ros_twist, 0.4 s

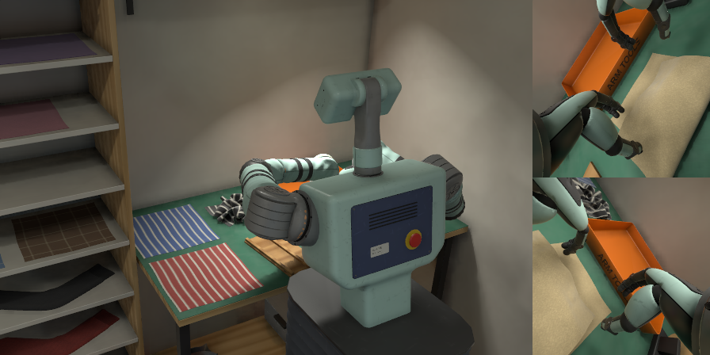R 522 -313 80, -10 -5 -99, 96 24 -11, 51, tips 12 7 104, 18 71 105, 4 71 105. L 485 -175 50, -23 6 -97, -94 24 23, 56, tips 13 -5 104, 18 -74 106, 3 -74 105. Base. Camera -899 811 1013, 78 -44 -44, -49 -87 2

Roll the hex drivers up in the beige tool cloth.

right_twist: {linear: {x: 0.000, y: 0.000, z: 0.000}, angular: {x: 0.00, y: 0.00, z: 0.00}}
right_gripper: {position: 0.051}
right_thumb: {thumb_x: 0.000, thumb_y: 0.000, thumb_z: 0.000}
right_index: {index_x: 0.000, index_y: 0.000, index_z: 0.000}
right_middle: {middle_x: 0.000, middle_y: 0.000, middle_z: 0.000}
left_twist: {linear: {x: 0.004, y: 0.001, z: 0.002}, angular: {x: 0.00, y: 0.00, z: 0.00}}
left_gripper: {position: 0.056}
left_thumb: {thumb_x: 0.000, thumb_y: 0.000, thumb_z: 0.000}
left_index: {index_x: 0.000, index_y: 0.000, index_z: 0.000}
left_middle: {middle_x: 0.000, middle_y: 0.000, middle_z: 0.000}
cmd_vel: {linear: {x: 0.000, y: 0.000}, angular: {z: 0.000}}
